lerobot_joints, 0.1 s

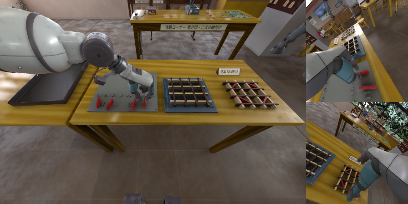R joints 125 90 -64 125 -97 80 -145, 592 -446 242, 0 0 -100, 100 0 0, 119, tips 21 -14 152, 30 130 154, 6 130 155. L joints 142 54 -111 129 99 -42 -11, 563 62 53, 2 0 -100, -18 98 -1, 2, tips 21 -42 154, 24 -75 155, 9 -54 92. Torso joints 289. Base. Head 3 52. Camera 250 4 423, 61 3 -79, 4 -100 0
{"right_j1.pos": 124.7, "right_j2.pos": 90.3, "right_j3.pos": -64.2, "right_j4.pos": 124.9, "right_j5.pos": -97.0, "right_j6.pos": 79.7, "right_j7.pos": -144.7, "right_grip.pos": 100, "right_thumb_x.pos": 21.3, "right_thumb_y.pos": -13.6, "right_thumb_z.pos": 151.9, "right_index_x.pos": 29.9, "right_index_y.pos": 129.6, "right_index_z.pos": 153.6, "right_middle_x.pos": 5.8, "right_middle_y.pos": 130.3, "right_middle_z.pos": 154.5, "left_j1.pos": 142.0, "left_j2.pos": 54.5, "left_j3.pos": -110.6, "left_j4.pos": 128.7, "left_j5.pos": 98.6, "left_j6.pos": -41.5, "left_j7.pos": -10.8, "left_grip.pos": 2, "left_thumb_x.pos": 21.1, "left_thumb_y.pos": -41.5, "left_thumb_z.pos": 153.6, "left_index_x.pos": 23.8, "left_index_y.pos": -74.6, "left_index_z.pos": 154.8, "left_middle_x.pos": 8.8, "left_middle_y.pos": -54.0, "left_middle_z.pos": 92.4, "t1.pos": 288.9, "forward.pos": 0.0, "left.pos": 0.0, "turn_left.pos": 0.0, "pan.pos": 2.6, "tilt.pos": 52.1}

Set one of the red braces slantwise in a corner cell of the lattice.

{"right_j1.pos": 124.8, "right_j2.pos": 90.2, "right_j3.pos": -64.1, "right_j4.pos": 124.9, "right_j5.pos": -96.9, "right_j6.pos": 79.9, "right_j7.pos": -144.6, "right_grip.pos": 100, "right_thumb_x.pos": 21.2, "right_thumb_y.pos": -13.5, "right_thumb_z.pos": 151.9, "right_index_x.pos": 30.0, "right_index_y.pos": 129.5, "right_index_z.pos": 153.6, "right_middle_x.pos": 5.7, "right_middle_y.pos": 130.2, "right_middle_z.pos": 154.5, "left_j1.pos": 142.4, "left_j2.pos": 54.4, "left_j3.pos": -110.8, "left_j4.pos": 128.6, "left_j5.pos": 99.1, "left_j6.pos": -41.7, "left_j7.pos": -11.0, "left_grip.pos": 2, "left_thumb_x.pos": 21.2, "left_thumb_y.pos": -41.0, "left_thumb_z.pos": 153.2, "left_index_x.pos": 23.7, "left_index_y.pos": -74.6, "left_index_z.pos": 154.8, "left_middle_x.pos": 8.8, "left_middle_y.pos": -53.9, "left_middle_z.pos": 92.3, "t1.pos": 287.2, "forward.pos": -0.1, "left.pos": -0.1, "turn_left.pos": 0.0, "pan.pos": 2.5, "tilt.pos": 52.1}
